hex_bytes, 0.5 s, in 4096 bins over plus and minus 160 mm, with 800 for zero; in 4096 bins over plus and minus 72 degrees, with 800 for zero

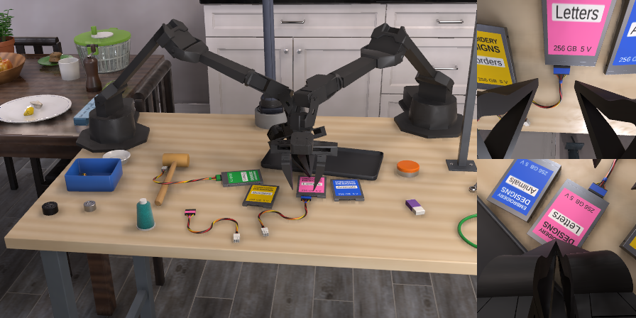R 146 715 1381, 24 87 -43, -87 0 -50, 0. L 124 692 1274, -4 98 -20, 99 1 -17, 46. Camera 1534, -2 44 90, 100 4 0

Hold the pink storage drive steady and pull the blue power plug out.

800800800800800800FFF8187FD81A7FB8097FB4E6
